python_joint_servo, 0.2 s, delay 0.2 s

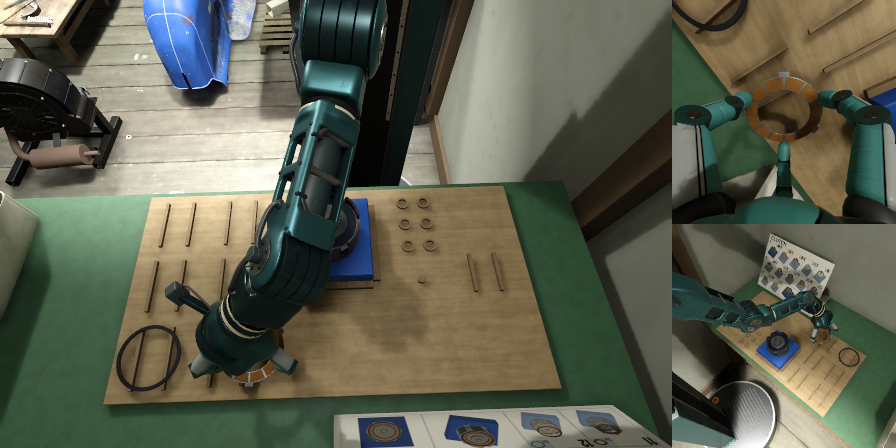R joints -2 29 52 -41 -54 -120, 588 -60 884, 3 -11 -99, -73 68 -10, 87, tips 0 -50 152, 46 26 152, -46 26 153. Torso joints 831. Base. Camera 645 93 1450, -45 -13 -89, -24 97 -1
arm.servo_j([-0.028, 0.504, 0.908, -0.714, -0.950, -2.091])
arm.gripper.move(0.087)
arm.move_thumb(0.000, -0.050, 0.152)
arm.move_index(0.046, 0.026, 0.152)
arm.move_middle(-0.046, 0.026, 0.153)
torso.move(0.831)
base.move(0.000, 0.000, 0.000)

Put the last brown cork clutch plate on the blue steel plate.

arm.servo_j([-0.029, 0.270, 1.550, -0.462, -1.212, -2.531])
arm.gripper.move(0.072)
arm.move_thumb(0.000, -0.039, 0.150)
arm.move_index(0.025, 0.014, 0.148)
arm.move_middle(-0.025, 0.014, 0.149)
